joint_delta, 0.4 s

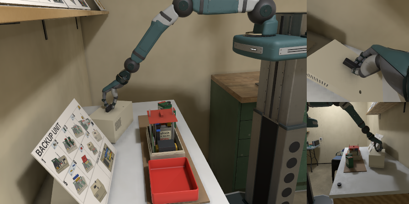R joints 17 77 65 0 16, 746 -185 145, 9 15 -98, 87 -50 0, 11, tips 15 34 124, 22 59 126, 4 60 125. Torso joints 952. Camera 785 1007 587, -20 -92 -35, -97 23 -5

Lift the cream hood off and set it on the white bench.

R500523477499500489t503520493i499486494m500493497
